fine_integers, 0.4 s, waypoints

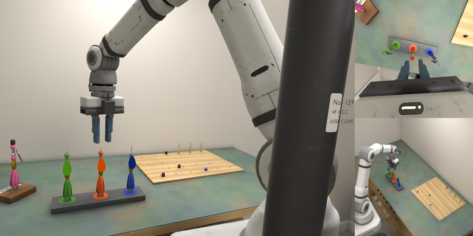R 484 287 197, 0 0 -100, 35 -94 0, 24. Base. Camera -245 342 376, 92 -36 -15, -35 -93 6
48384,28722,19721,30913,5519,72,2410,0,0,0

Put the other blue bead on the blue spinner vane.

50839,21616,21572,30707,6629,104,2410,23,6,0
